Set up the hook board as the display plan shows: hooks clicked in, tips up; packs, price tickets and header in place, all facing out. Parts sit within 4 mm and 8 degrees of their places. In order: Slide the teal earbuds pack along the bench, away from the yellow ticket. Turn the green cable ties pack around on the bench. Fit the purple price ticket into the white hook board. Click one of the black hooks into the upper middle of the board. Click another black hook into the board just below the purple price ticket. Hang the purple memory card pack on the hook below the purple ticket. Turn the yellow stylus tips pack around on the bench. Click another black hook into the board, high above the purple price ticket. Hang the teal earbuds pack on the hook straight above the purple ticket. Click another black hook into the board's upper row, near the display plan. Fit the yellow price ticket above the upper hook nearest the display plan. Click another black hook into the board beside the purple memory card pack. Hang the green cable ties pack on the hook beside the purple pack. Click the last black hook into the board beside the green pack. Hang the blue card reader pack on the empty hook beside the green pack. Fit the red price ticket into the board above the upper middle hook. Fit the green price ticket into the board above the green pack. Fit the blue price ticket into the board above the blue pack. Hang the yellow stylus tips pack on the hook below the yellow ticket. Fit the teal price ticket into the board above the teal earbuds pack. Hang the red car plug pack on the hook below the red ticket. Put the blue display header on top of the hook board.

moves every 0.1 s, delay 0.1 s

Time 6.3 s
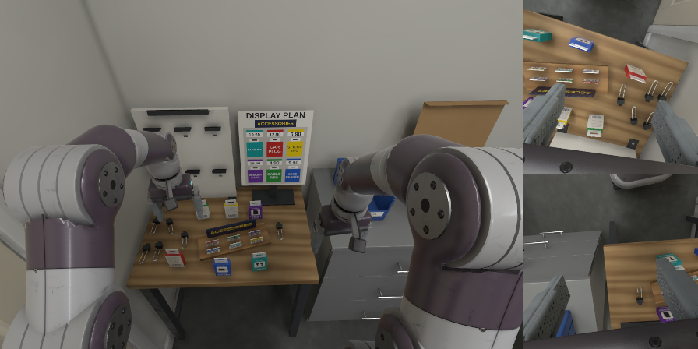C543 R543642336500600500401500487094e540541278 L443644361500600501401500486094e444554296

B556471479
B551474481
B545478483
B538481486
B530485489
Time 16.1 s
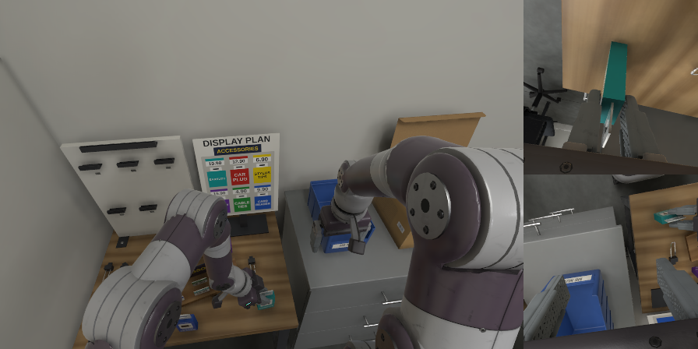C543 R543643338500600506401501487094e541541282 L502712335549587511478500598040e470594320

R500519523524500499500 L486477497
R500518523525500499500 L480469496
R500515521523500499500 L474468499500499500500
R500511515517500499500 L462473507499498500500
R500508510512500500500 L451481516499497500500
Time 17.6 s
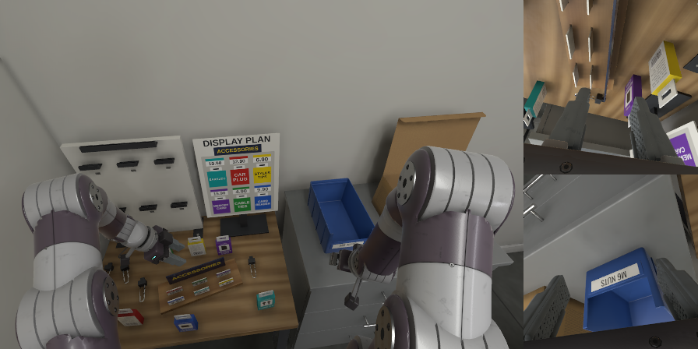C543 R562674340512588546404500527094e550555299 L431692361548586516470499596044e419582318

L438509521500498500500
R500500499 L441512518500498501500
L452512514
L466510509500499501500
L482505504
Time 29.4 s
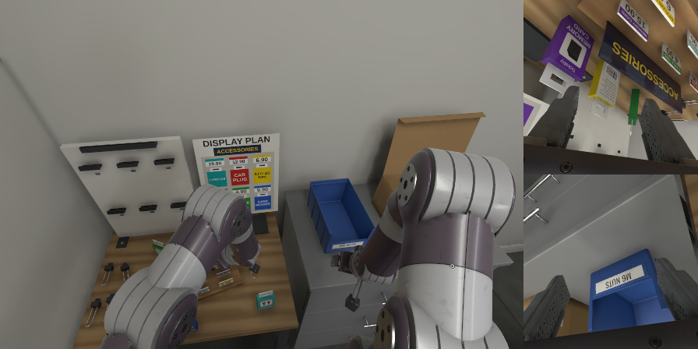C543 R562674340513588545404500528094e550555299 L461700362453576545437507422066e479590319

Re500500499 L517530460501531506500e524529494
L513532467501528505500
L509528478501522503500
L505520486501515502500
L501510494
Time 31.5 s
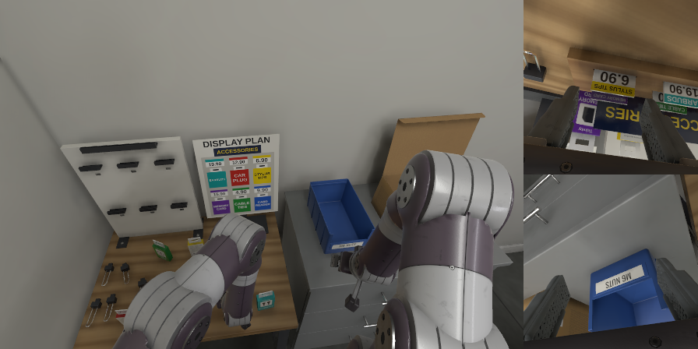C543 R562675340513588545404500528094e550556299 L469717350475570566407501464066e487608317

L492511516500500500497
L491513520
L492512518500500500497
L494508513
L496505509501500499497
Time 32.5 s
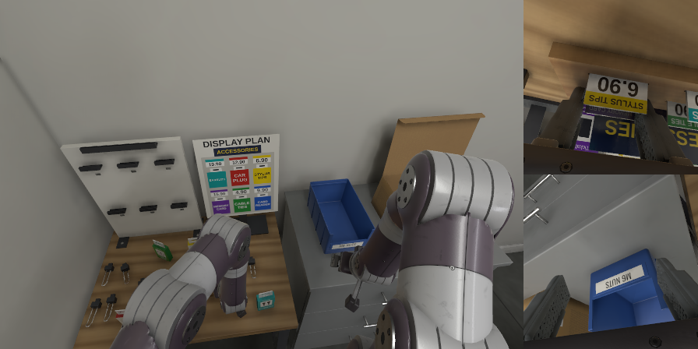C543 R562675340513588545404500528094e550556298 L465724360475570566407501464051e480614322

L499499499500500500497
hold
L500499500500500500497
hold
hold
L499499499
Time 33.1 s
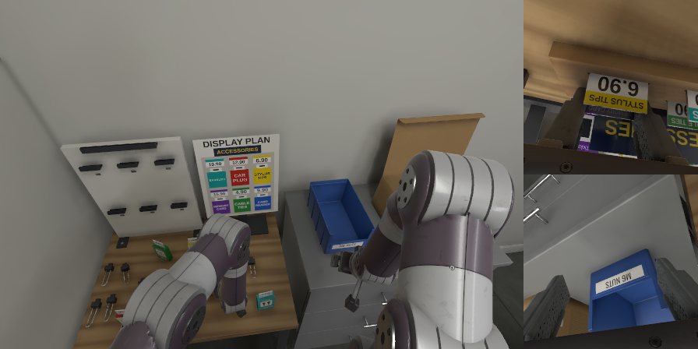C543 R562675340513588545404500528094e550556298 L465723360475571566407501464049e480614322

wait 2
L499490499
L498481499
L493475499
L486473498499501500500
L475466499497501500500
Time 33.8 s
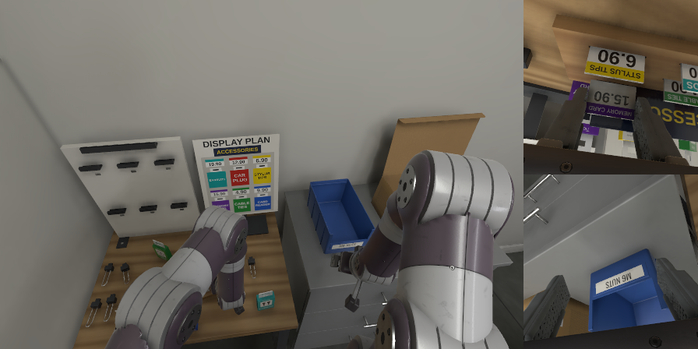C543 R562675340513588545404500528094e550556298 L463716360475571566407501464049e478608322

L464462501496501500500
L456465506496503499500
L450471512496505499500
L448477517497507499500
L446481520498508499500
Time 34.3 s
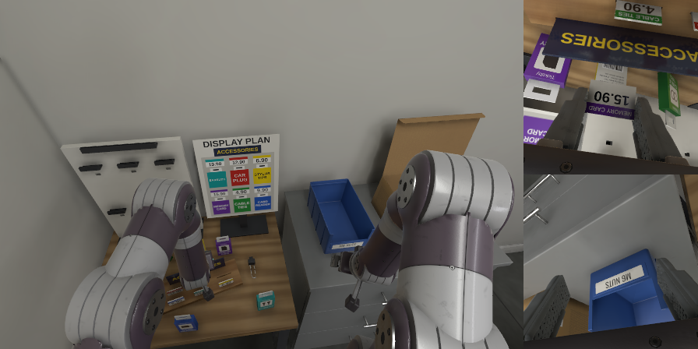C543 R563675340513588545404500528094e550556299 L442699364480575563405499470049e457588323

L446483521498507499500
L446483521499506499500
L446481521501505499500
L445480519502504500500
L445480519502503500500
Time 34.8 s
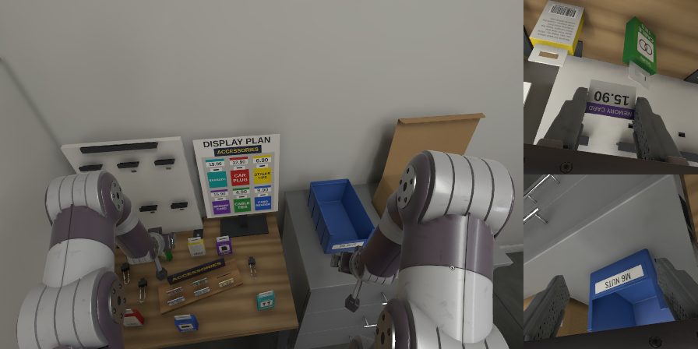C543 R563675340513588545404500528094e551556298 L414690375489576563402501482049e429581318

L445480519503502501500
L445480519504502501500
L446480518504502501500
L447480518503502501500
L450481517503502501500
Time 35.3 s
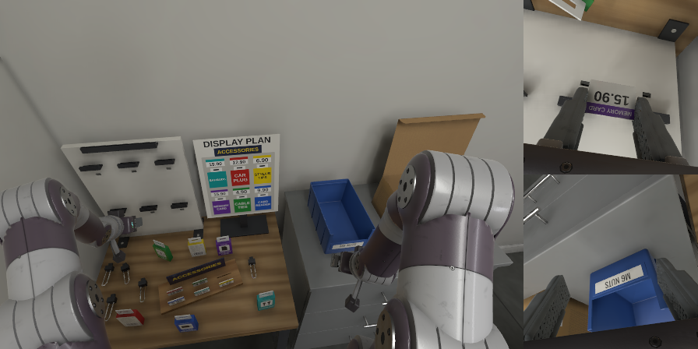C543 R563674339513588545404500528094e551556298 L385680385491573568401500486049e412581313

L460484513
L472489509502501500500
L486493505
hold
hold
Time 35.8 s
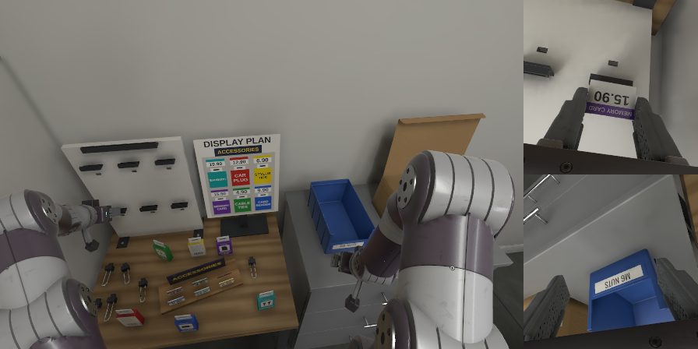C543 R563674339513588545404500528094e551556298 L369674391492571570401501488049e403585310

hold
hold
hold
L503499499
hold
hold
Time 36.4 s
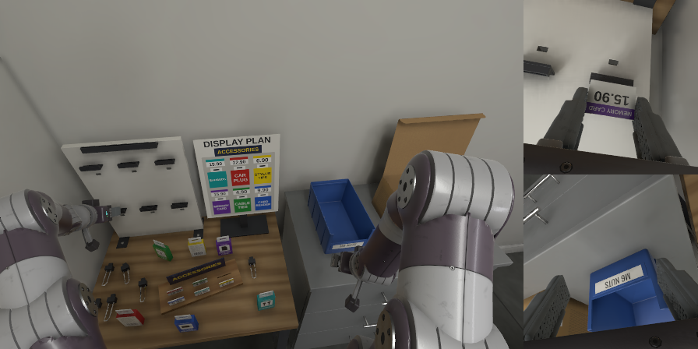C543 R563674339513588545404500528094e551556298 L369674391492571570401500488049e403585310

hold
L498498511
L496498521500499501500
L497500519
L498502512
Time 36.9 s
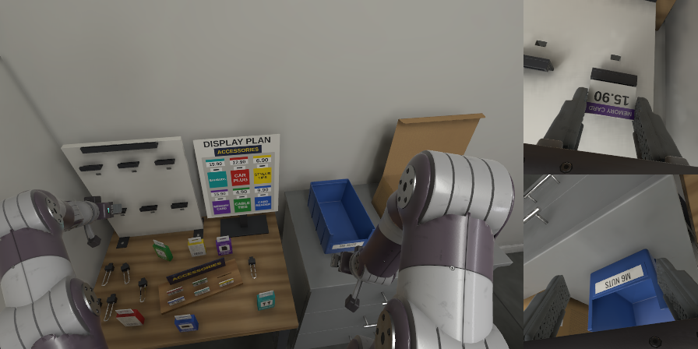C543 R563674340513588545404500528094e551556299 L369674395491571570401500488049e404587312

L500503506
L500504502
L501505500
L500506499500501500500
L501506500500503500500
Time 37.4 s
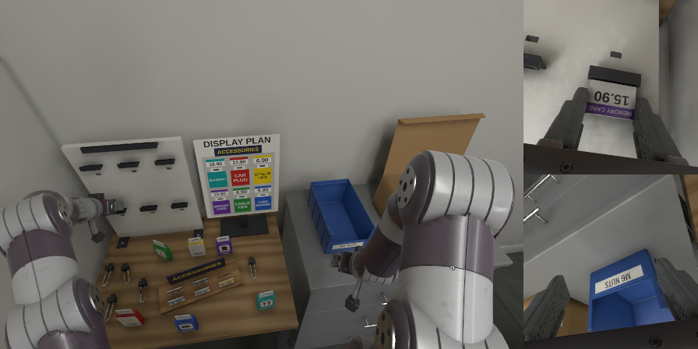C543 R563674339513588545404500528094e551556298 L368677399491571570401500487049e404592314

L500505499500505500500
L501503499500504500500
hold
hold
L501501499500501500517
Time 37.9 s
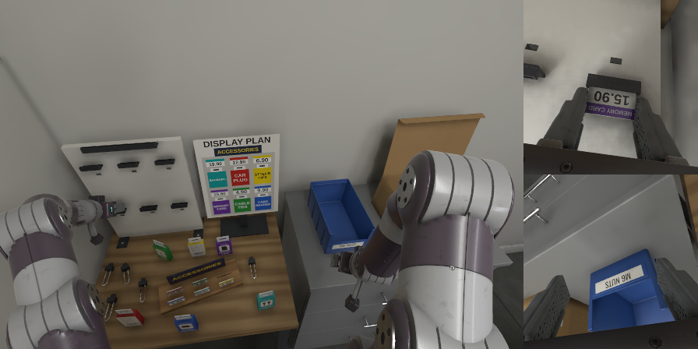C543 R563674340513588545404500528094e551556299 L368679399494571570400500492049e402594314

hold
hold
hold
L501496497
L502490489
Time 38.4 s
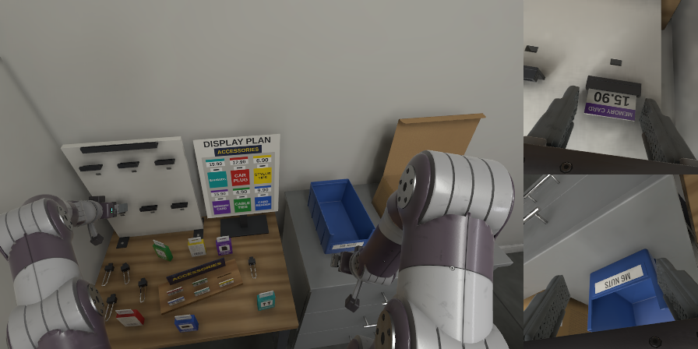C543 R563674339513588545404500528094e551556298 L368679399495571570400500493067e403595314

L504486479499500500497
L510496469497498499500
L517512461494497499497
L523526456492495499500
L527535455491494498497
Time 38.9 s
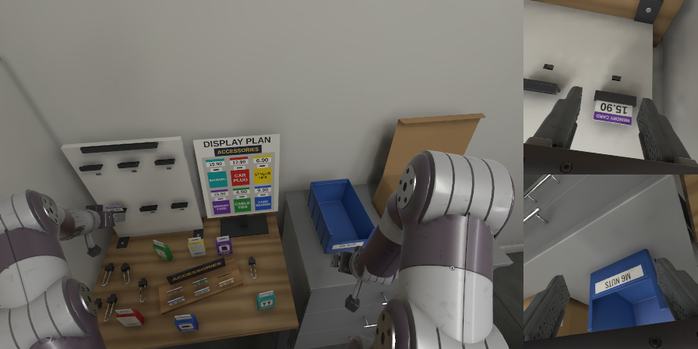C543 R563674339513588545404500528094e551556298 L373679386493574566401500489060e403585311

L528539453490494498500
L528540452490495498497
L527539453491494498500
L527539453491494498497
L526537455490494498500
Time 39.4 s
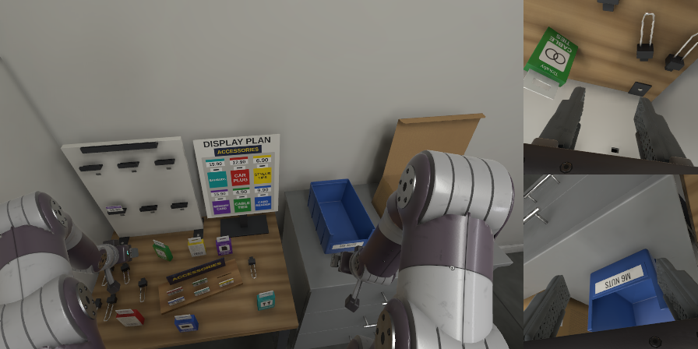C543 R563674340513588545404500528094e551556298 L386700362489584553402501478051e406586311

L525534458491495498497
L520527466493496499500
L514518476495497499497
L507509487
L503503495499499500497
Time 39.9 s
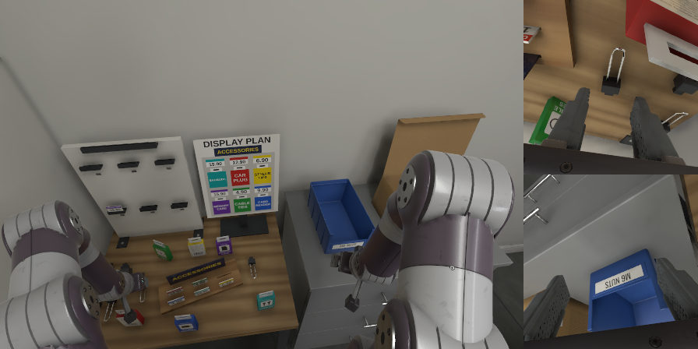C543 R563674340513588545404500528094e551556298 L396715345488590541404500471045e408594313

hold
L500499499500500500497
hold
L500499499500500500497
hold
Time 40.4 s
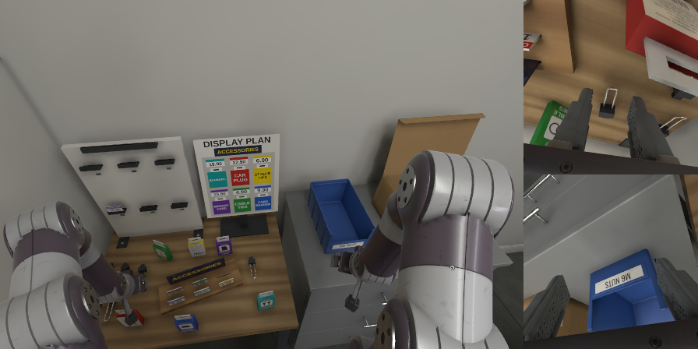C543 R563674340513588545404500528094e551556298 L396715344487591541404500471036e408595313

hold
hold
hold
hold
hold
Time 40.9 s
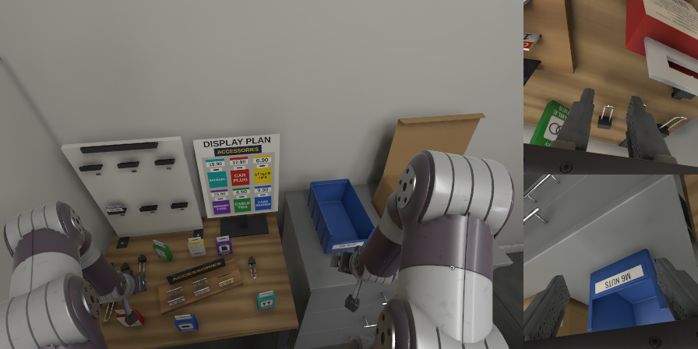C543 R563674340513588545404500528094e551556298 L396715344487591540404500471036e408595313

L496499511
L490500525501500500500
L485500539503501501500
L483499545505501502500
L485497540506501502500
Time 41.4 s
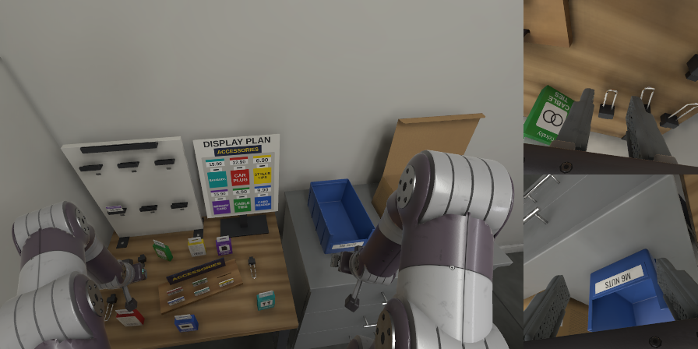C543 R563674340513588545404500528094e551556299 L392715356487589543404500471036e409597315

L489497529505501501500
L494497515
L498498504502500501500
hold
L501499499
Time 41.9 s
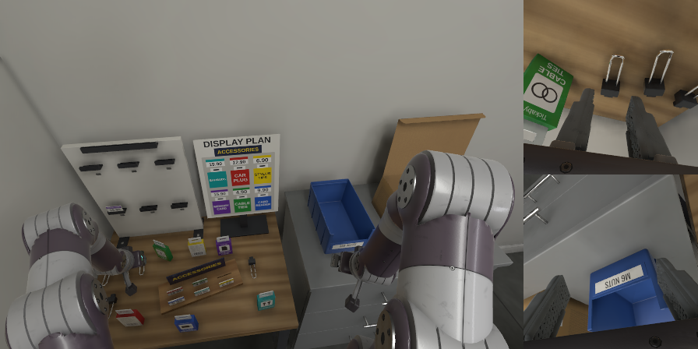C543 R563674339513588545404500528094e551556298 L388715367486587548404500472036e409601317

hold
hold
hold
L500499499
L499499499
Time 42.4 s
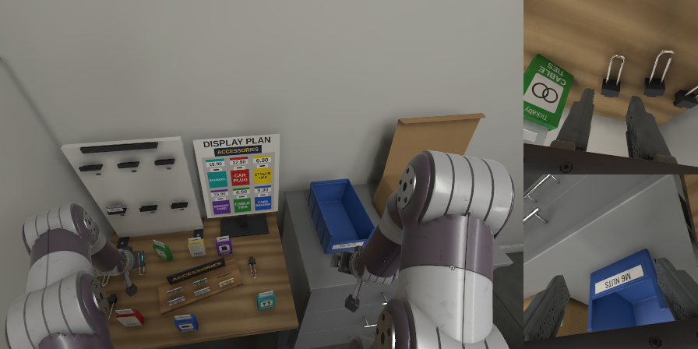C543 R563674339513588545404500528094e551556298 L388715367486586548404500472036e409601317

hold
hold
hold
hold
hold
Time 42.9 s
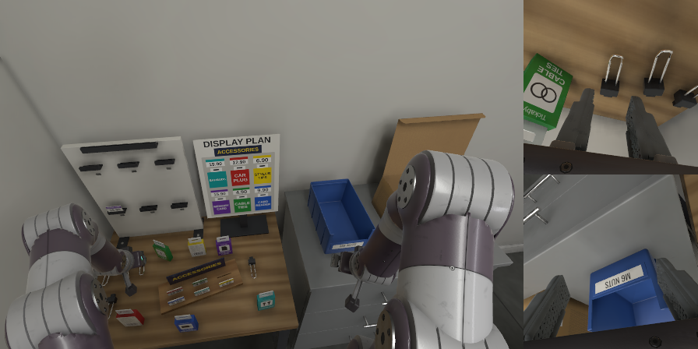C543 R563674339513588545404500528094e551556298 L388715367486586548404500472036e409601317

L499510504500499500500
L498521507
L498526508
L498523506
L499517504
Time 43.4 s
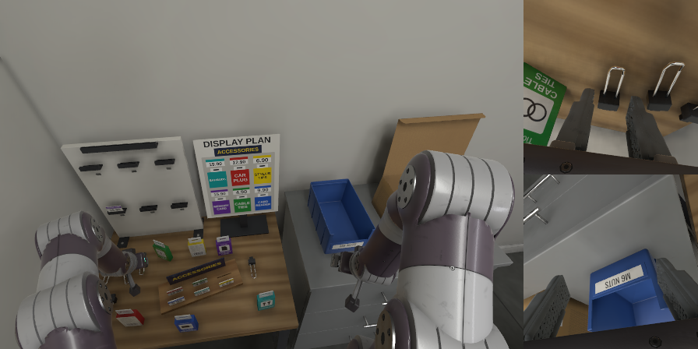C543 R563674339513588545404500528094e551556298 L387723370486587548404500471036e408608318

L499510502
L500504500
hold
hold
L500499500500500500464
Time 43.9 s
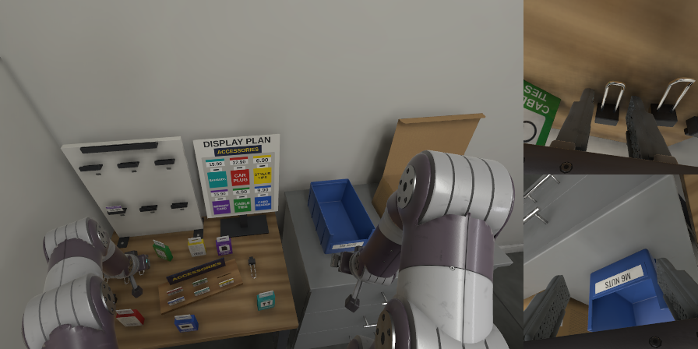C543 R563674339513588545404500528094e551556298 L386728371485587548404500471036e408614319

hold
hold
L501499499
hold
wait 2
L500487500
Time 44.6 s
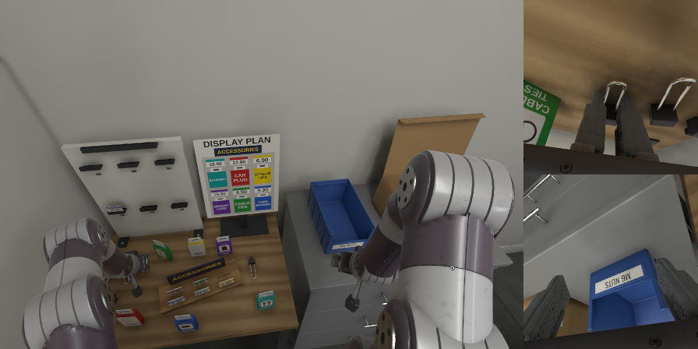C543 R563674339513588545404500528094e551556298 L386728371486587548404500471016e408614319

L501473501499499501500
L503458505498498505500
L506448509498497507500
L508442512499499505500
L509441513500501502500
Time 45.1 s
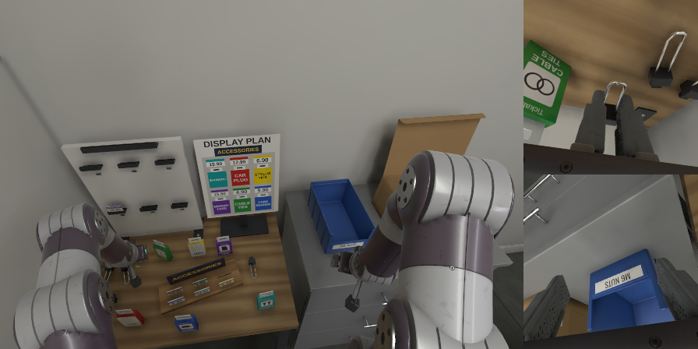C543 R563674339513588545404500528094e551556298 L388712373479586546405494469016e413600319

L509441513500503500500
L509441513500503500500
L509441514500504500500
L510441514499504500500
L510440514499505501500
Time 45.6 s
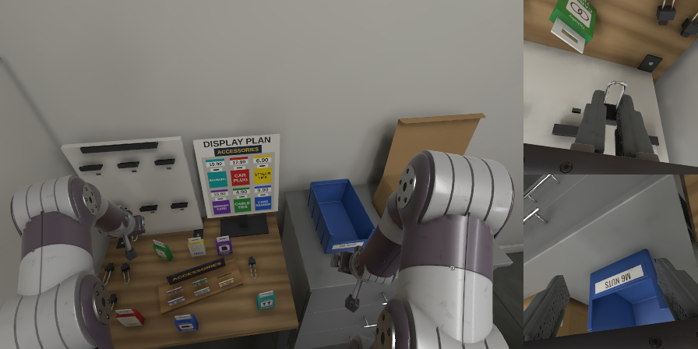C543 R563674339513588545404500528094e551556298 L392682380480586547404492473016e421578313

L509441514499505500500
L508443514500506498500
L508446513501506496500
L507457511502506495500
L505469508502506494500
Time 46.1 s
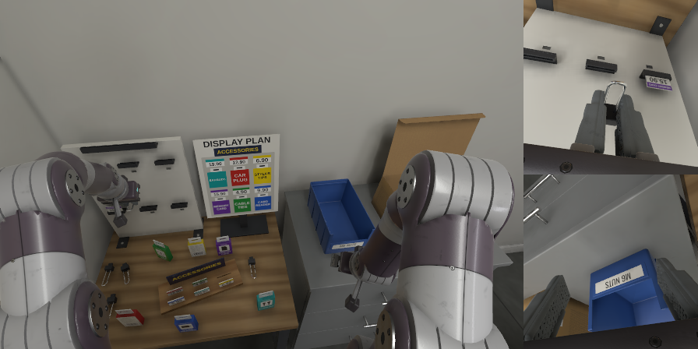C543 R563675340513588545404500528094e551556298 L397653387486586548402494482016e426564306

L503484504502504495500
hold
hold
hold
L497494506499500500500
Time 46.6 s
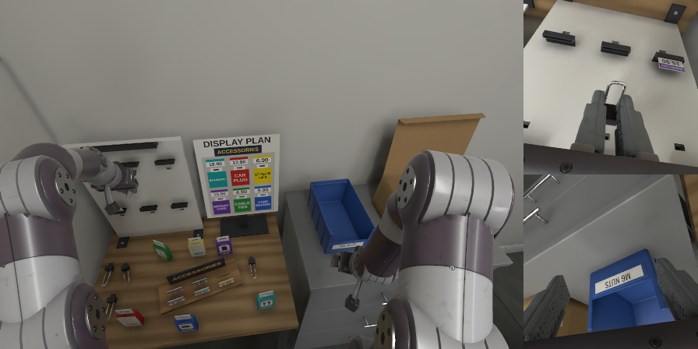C543 R563674340513588545404500528094e551556298 L398645389494586551401500488016e425562304

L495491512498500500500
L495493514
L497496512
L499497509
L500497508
